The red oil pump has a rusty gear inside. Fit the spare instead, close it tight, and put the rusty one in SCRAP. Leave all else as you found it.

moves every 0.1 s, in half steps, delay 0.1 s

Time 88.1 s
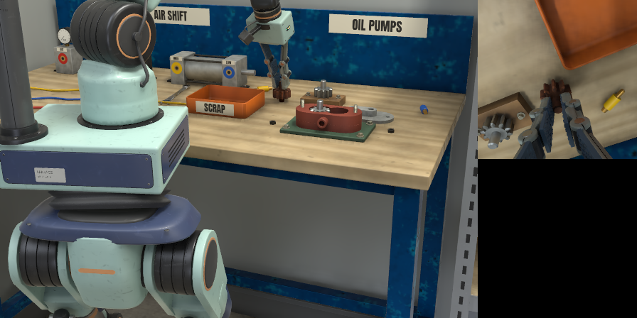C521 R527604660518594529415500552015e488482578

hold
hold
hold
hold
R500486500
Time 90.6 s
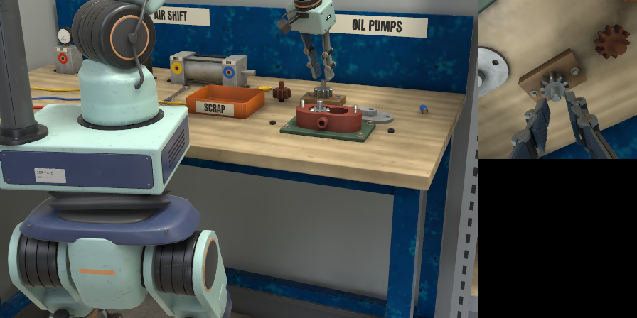C521 R552599653523593528424500565025e496485573

R500518500
hold
hold
hold
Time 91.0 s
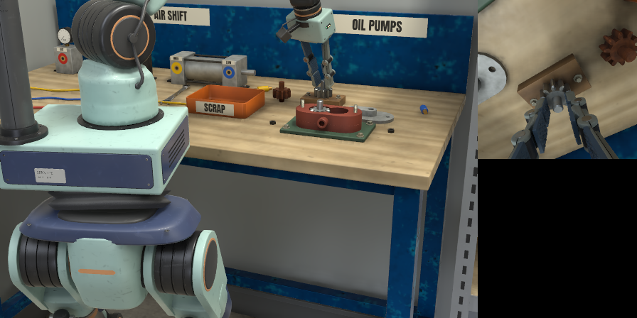C521 R552602653523593528424500565025e497485574

R500500500500500500475
hold
hold
hold
hold
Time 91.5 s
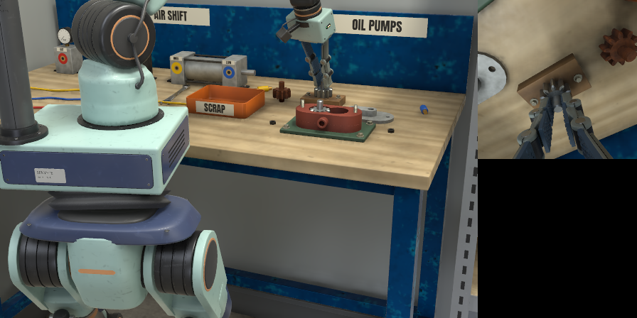C521 R552602653523593528424500565013e497485574

hold
hold
hold
hold
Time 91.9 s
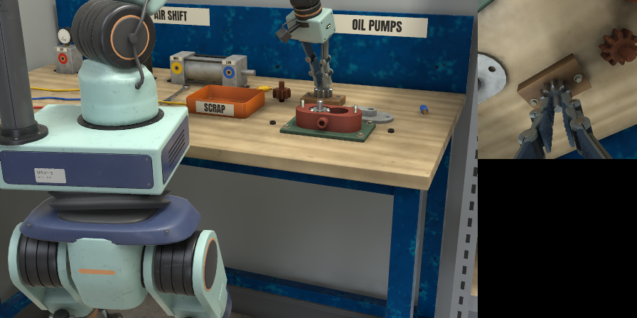C521 R552602653523593528424500565013e497485574

hold
R500492500
R500480500
R500468500
R500460500500502500500
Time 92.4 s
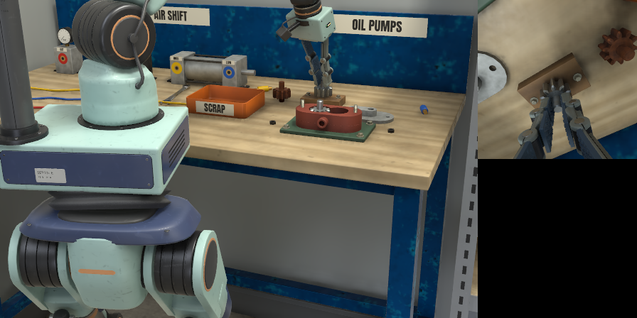C521 R552598653523593527424500565013e496484573

R500448500500506500500
R499440496500508500500
R499440472500510500500
R502450443500512500500
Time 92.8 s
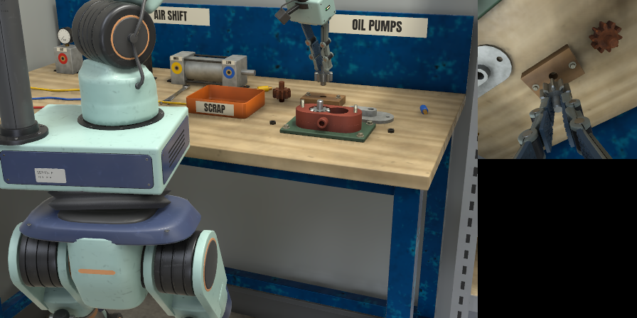C521 R552588652524593526427500568013e491479569

R504470415500514500500
R504490400500516500500
R503498392500516500500
R501498394498514501500
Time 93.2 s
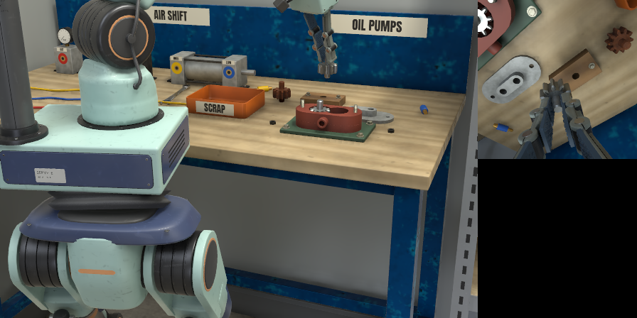C521 R552583633527593524435499576013e484470558

R501498397498514501500
R504500402497514500500
R503500414497512500500
R503504429500510500500
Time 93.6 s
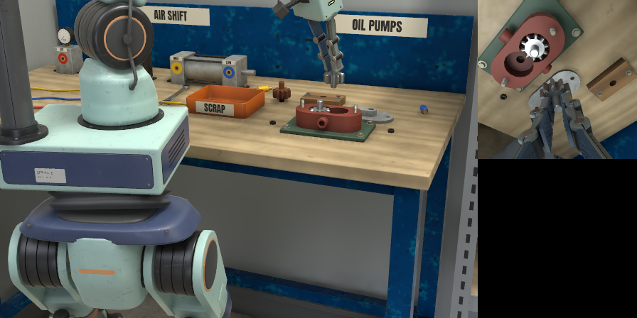C521 R553583608530593520444500583013e478465549

R503516451500508500500
R501528470500506500500
R500528487500504500500
R499522496
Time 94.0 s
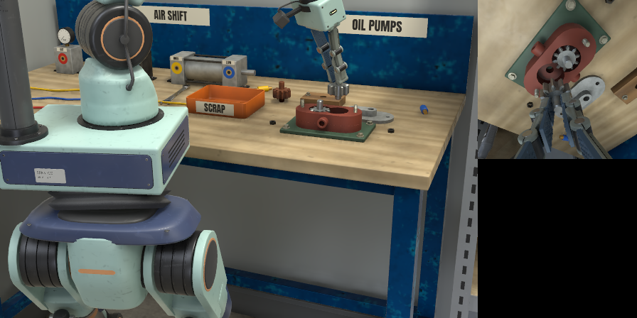C521 R553588601531593520448499585013e479465547

R500512500
hold
hold
hold
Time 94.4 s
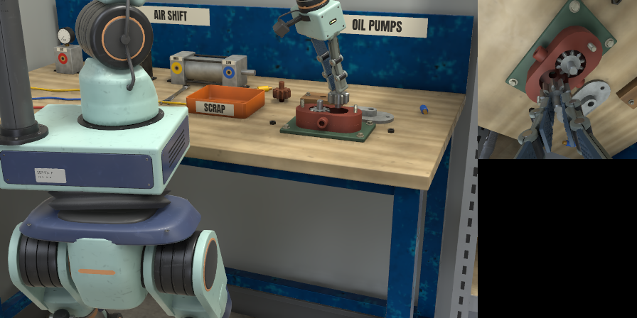C521 R553590601531593519448499585013e480465548

hold
R497506500
R497514500
R497520500500498500500
R499522498e517506504
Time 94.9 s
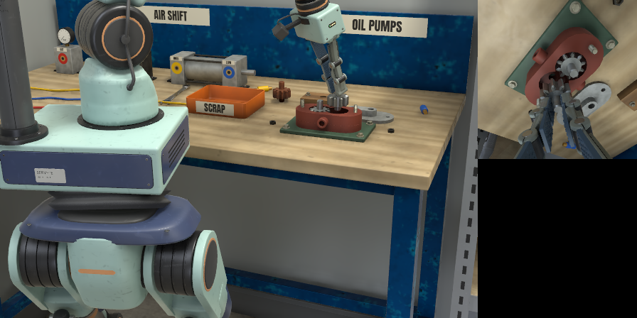C521 R552593601530593520447499585013e481466549

R499522498e517506504
R500520500e514506507
R500518500e511508509
R500518500e509508511
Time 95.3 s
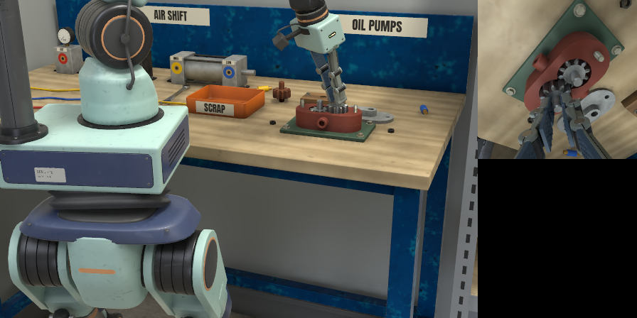C521 R553598601530593520447499585013e485468551

R499518498e509508508
R500516500e509506508
Re504504505
hold
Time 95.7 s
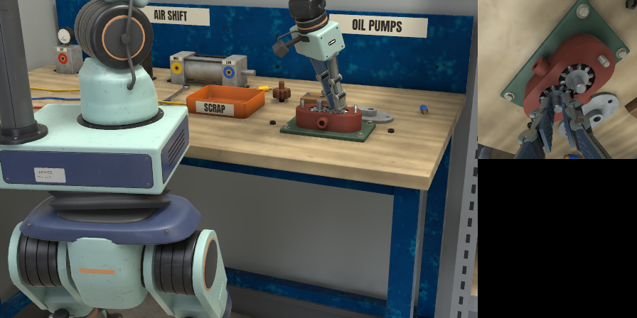C521 R553600601531593520447499585013e486469552

hold
hold
R498506501498500501511
hold
hold
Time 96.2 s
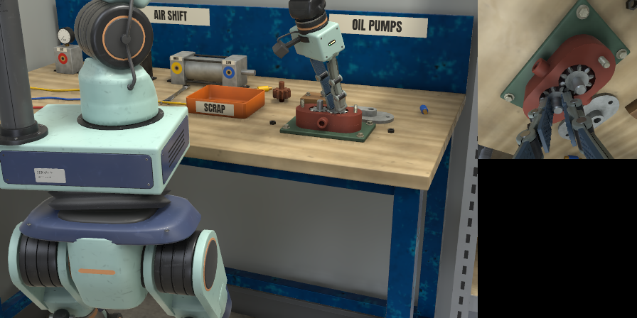C521 R552601601530593519447500585024e486469553

hold
R500502497
hold
hold
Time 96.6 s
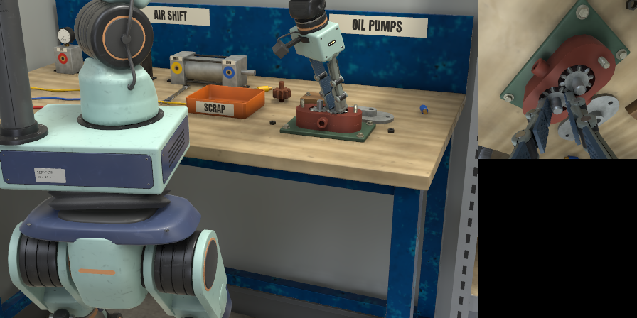C521 R552601601530593519447500585024e486469552

hold
R500488500500500500508
R501474502499496498500
R508464509488474495500
R515464521474448491500
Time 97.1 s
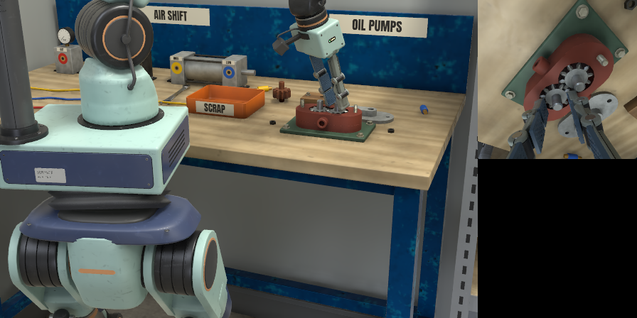C521 R553597601530593519444502583032e484468551

R525476536463428487500
R533488548459414485500
R537498553456408488500e549532527
R538500551455408491500
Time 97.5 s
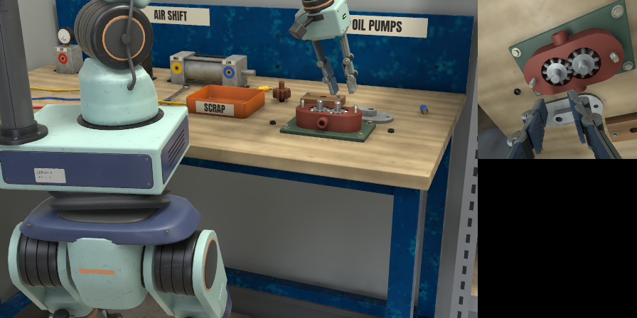C521 R559592609531595509410526534032e491472555

R540502550455408494500
R537504553455406496500
R534512550455406499500
R532522544456408501500
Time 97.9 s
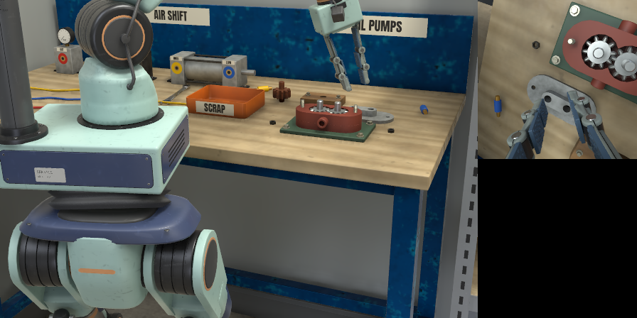C521 R568593620531595497413527458032e502483563

R521536527461418504500
R509544511467430504500
R503538503477450504500
R500526500486470502500
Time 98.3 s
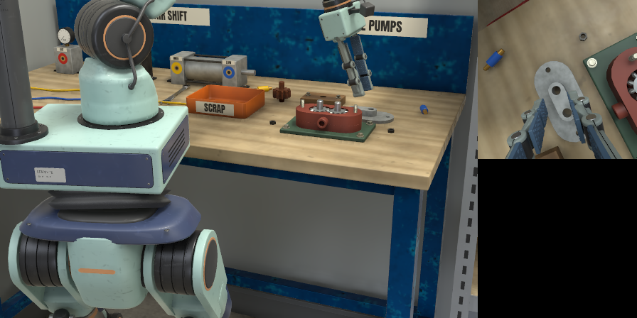C521 R572602625531594487454503411032e509493570

R499514498493486501500
hold
hold
hold
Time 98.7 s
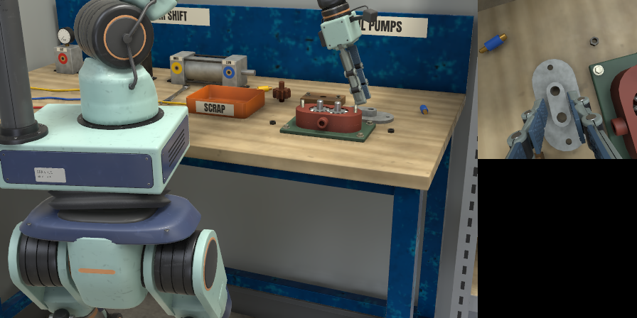C521 R571603625531594486460500408032e509494570

R500510500500500500508
R501522502
R501526502
R500526500
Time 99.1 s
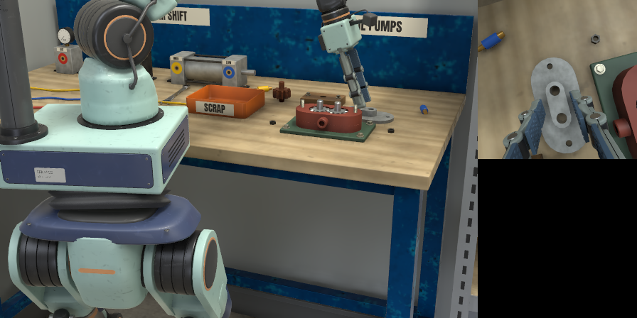C521 R572607625531594486460500408040e510496572

R500520500
R500514500
hold
hold
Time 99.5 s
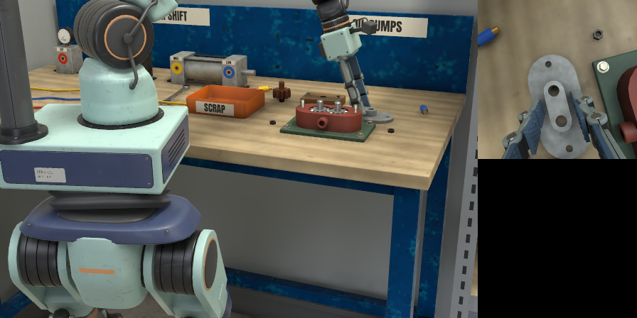C521 R572610625531594486460500408040e511498572

hold
R500500500500500500460
hold
hold
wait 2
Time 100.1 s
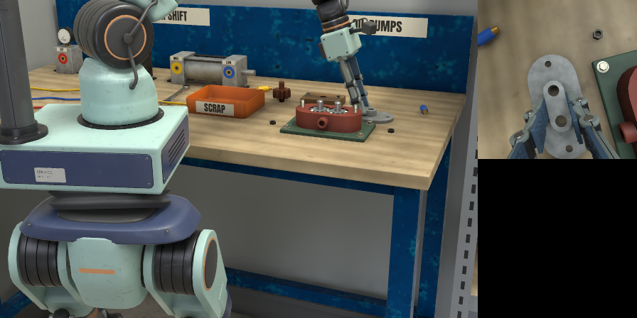C521 R572610625531594486460500408028e511498572

hold
hold
hold
hold
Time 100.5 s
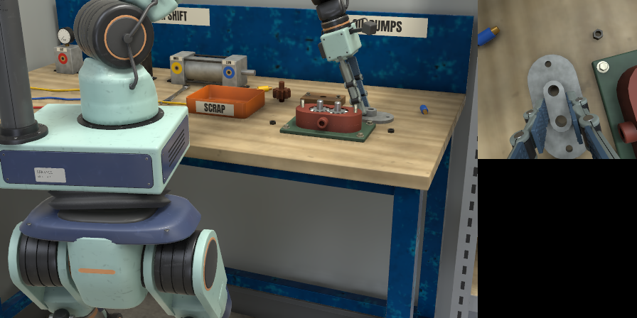C521 R572610625531594486460500408027e511498572

hold
R500488500
R500476500
R500460500
R500448500e493480482
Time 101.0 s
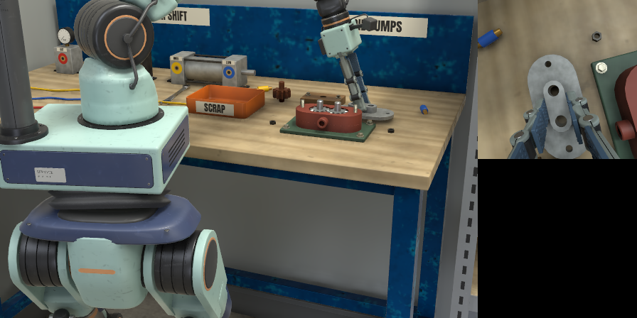C521 R571606625531594486460500408027e510495571

R499436498
R494430492
R471436475
R450452453
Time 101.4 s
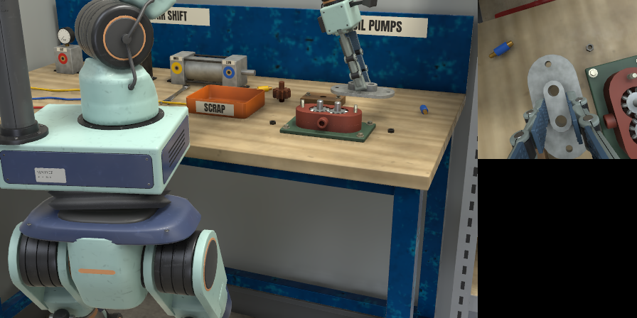C521 R567591622532594486460500408027e505487566

R441476443
R441492443
R447500448
R454500455
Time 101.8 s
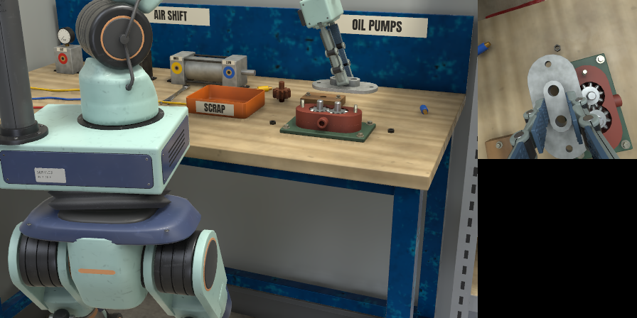C521 R556589611532594486460500408027e496476557

R460502463
R468502472
R480508483
R491512492
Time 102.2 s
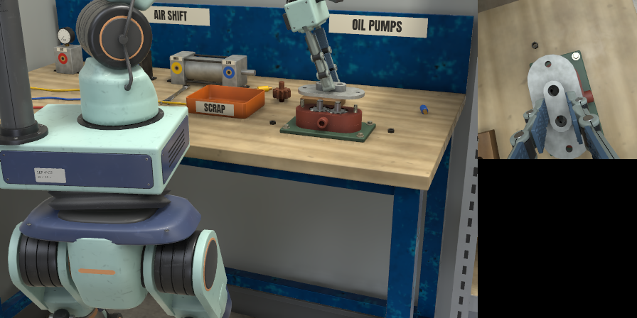C521 R549591604531594486460500408027e491472554

R497510497
hold
R500498500
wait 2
R500504500
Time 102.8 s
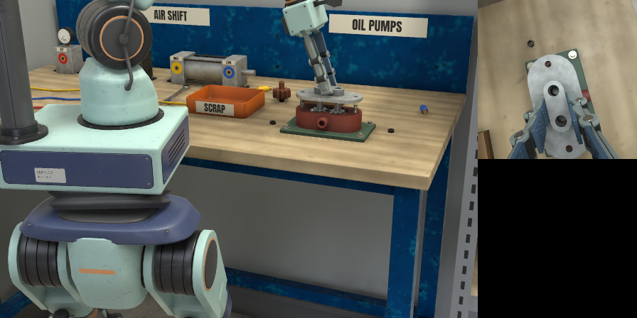C521 R549591604531594486460500408027e491472554

R500512500
R499516498
R500516500
R500516500
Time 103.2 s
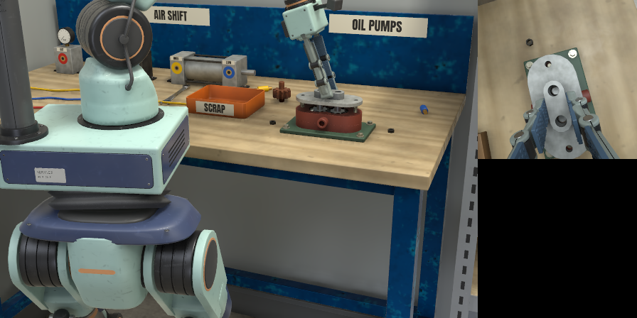C521 R549594604531594486460500409027e492473556

R500518500
R500516500
R498514501
R498506501
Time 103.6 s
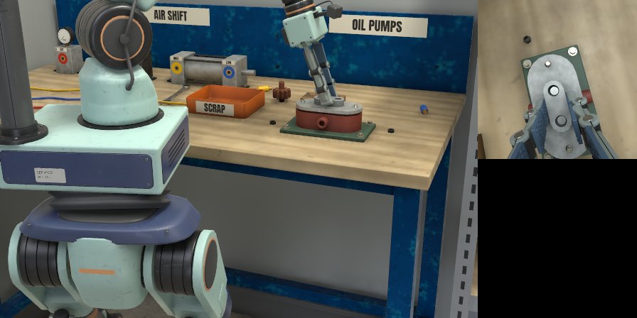C521 R549598604531594486460500408027e494475557

hold
hold
R500504500500500500510
R500504500500500500509
hold
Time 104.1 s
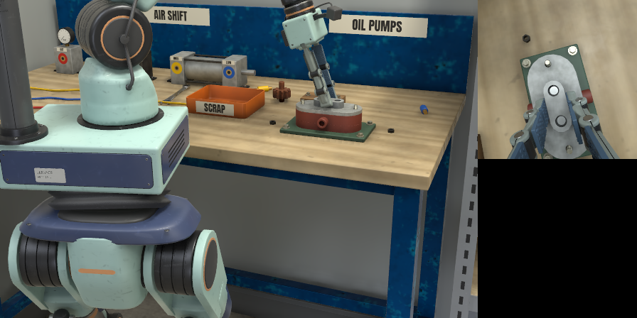C521 R549598604531594486460500408032e494475557

hold
hold
hold
R500492497e502498490
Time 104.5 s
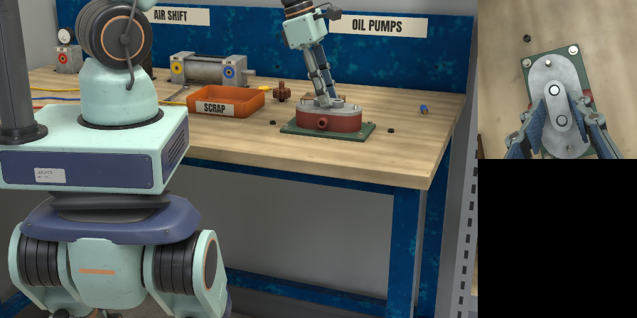C521 R549598604531594486460500408036e494475557

R503480497
R516472497503502503500
R532474494505504506500
R555484490506504510500
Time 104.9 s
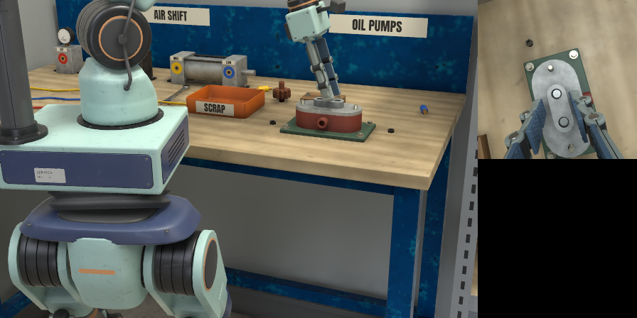C521 R554593603528595488458501409036e495474553

R571494487507506515500
R586498484509508516500
R594500483511510517500
R591506483511510517500
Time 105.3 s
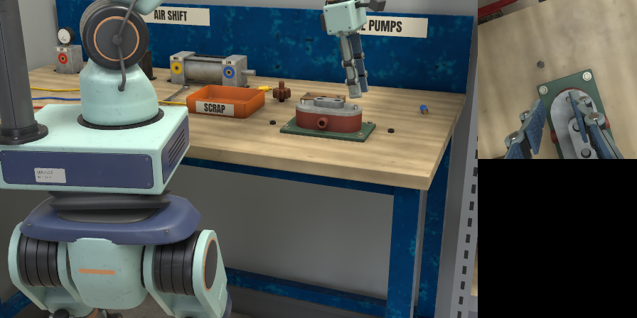C521 R572593599515599493452501412036e507482548

R582516485510508515500
R558534490508508512500
R532550494506506510500
R513552497505506509500
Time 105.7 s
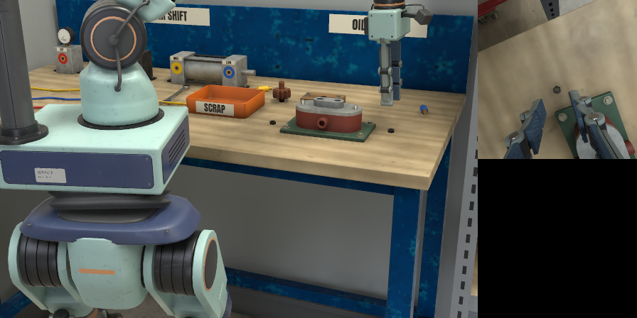C521 R583600598505600498448500415036e519494546

R504546499504504507500
R500534500504502505500
R498524501503502503500
R500512500
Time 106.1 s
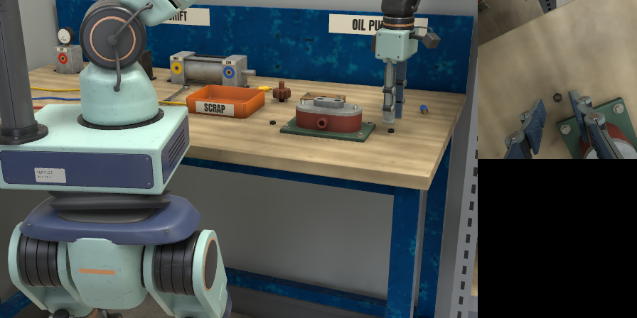C521 R583608597500600500445500416036e523500546

hold
hold
hold
R498512501500500500485
R497524503
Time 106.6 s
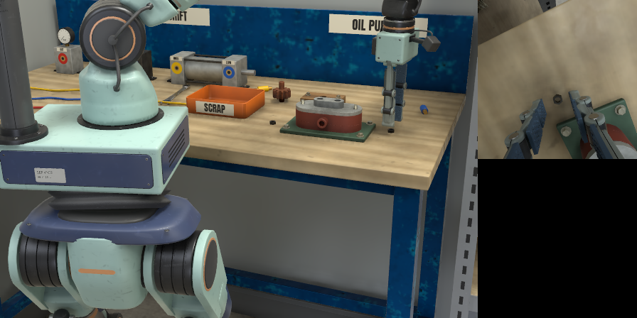C521 R583608597500600500445500416036e524501546

R498526501
R500520500
R500510500
hold
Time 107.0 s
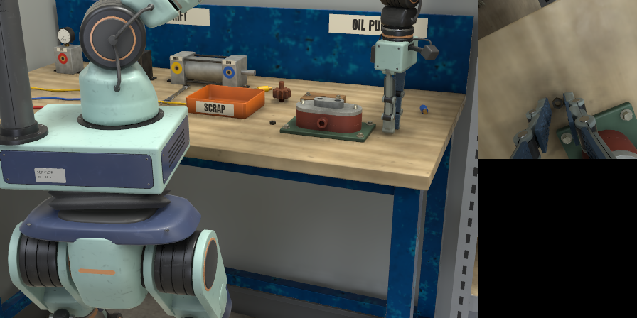C521 R583613598500600500445500416021e525502547

hold
hold
R500500500500500500479
hold
hold
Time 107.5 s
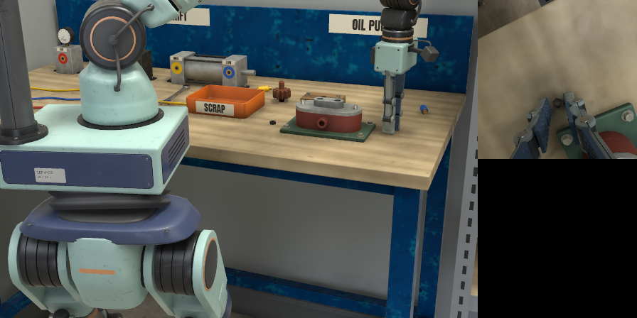C521 R583613598500600500445500416016e525503547

hold
hold
hold
hold
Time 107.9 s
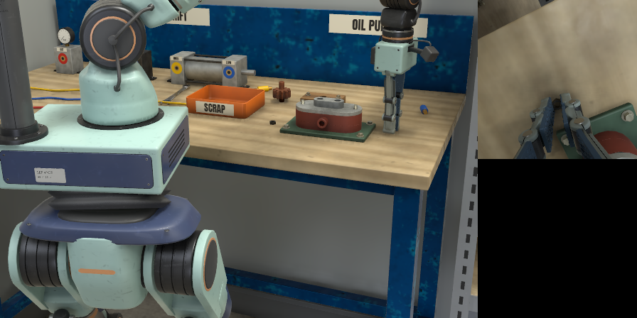C521 R583613598500600500445500416012e525503547

hold
hold
hold
R500488500e501498492
R500476500
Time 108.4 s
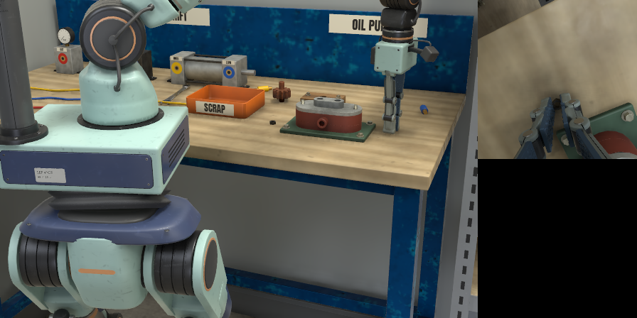C521 R583612598500600500445500416012e525502546

R500462500500494500500
R500454500500486500500
R497440500500480500500
R490434501500476500500
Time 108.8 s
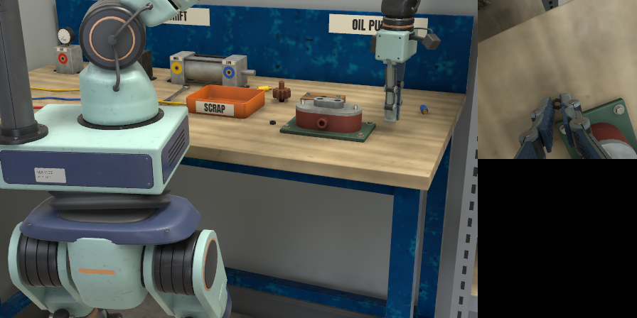C521 R583604598500600500451500413012e522498544

R467442499500474500500
R445458500500472500500
R436478499500476500500
R439494499498480501500
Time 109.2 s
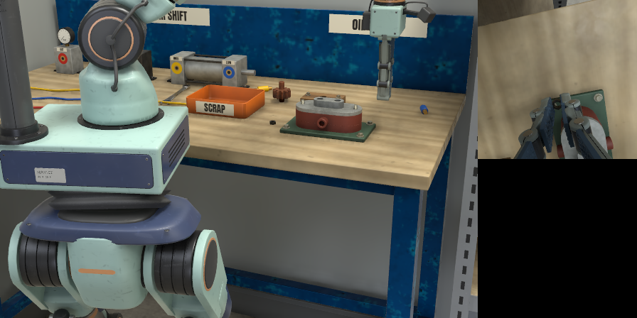C521 R575593598501600500470501405012e515488541

R448502500498482501500
R460506500498486501500
R473510499501490502500
R487512500
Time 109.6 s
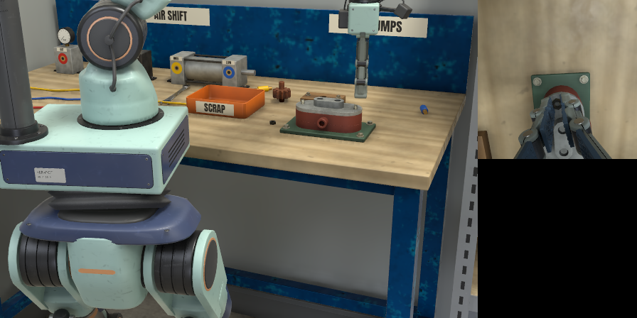C521 R564594598500600500483500402012e512484539

R497510500
R500504500
hold
hold
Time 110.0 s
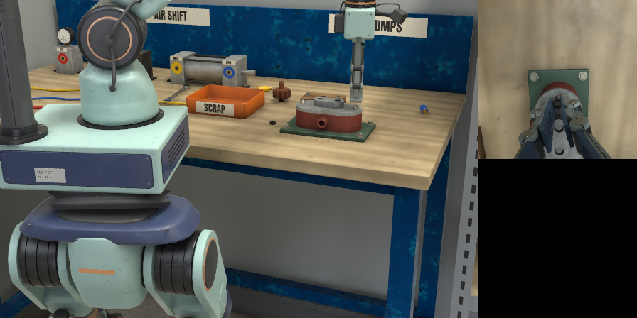C521 R563595598500600500483500401012e512485539

R500506500
R500512500
R500514497
R502512499
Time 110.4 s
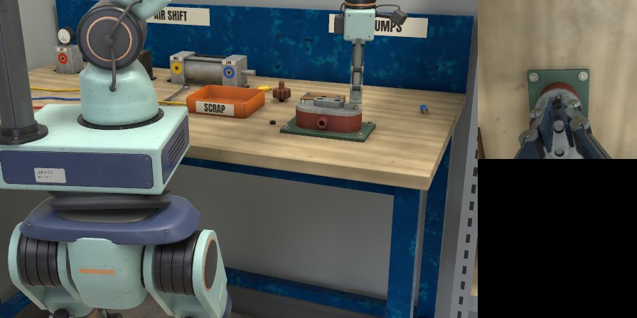C521 R563597598500600500483500401012e513485539

R500512500
R500512500
hold
hold
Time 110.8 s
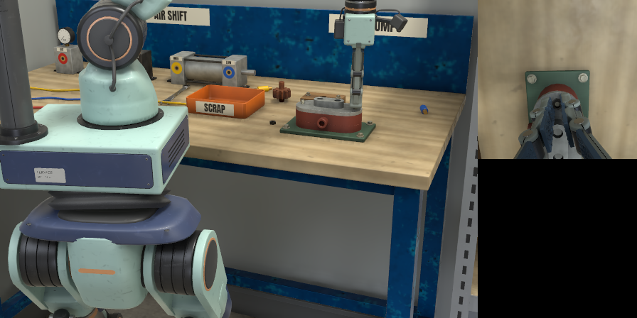C521 R563598597500600500483500401012e513486540

R501508502500546500500
R501508502498594501500
R501508502498610501500e485490526
R501508502498612501500e487492524
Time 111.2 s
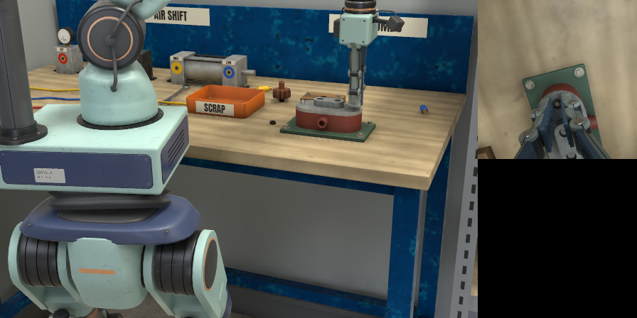C521 R563598597500600500434500425012e510484543

R501508502498612501500
R501508502500612503500
R501508502501612502500
R501508502498612501500
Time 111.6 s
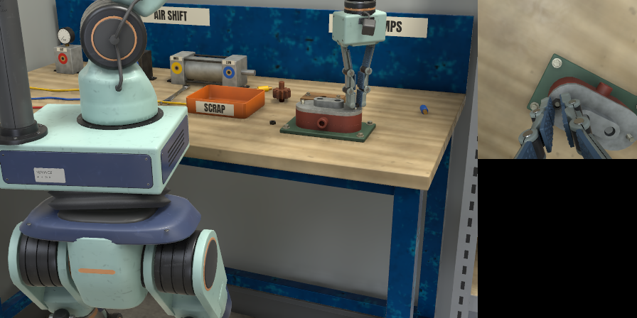C521 R563598597500600500401500489012e507481549

R501508502498614501500
R501508502501614502500
R501508502501612502500
R501508502498612501500e490502525
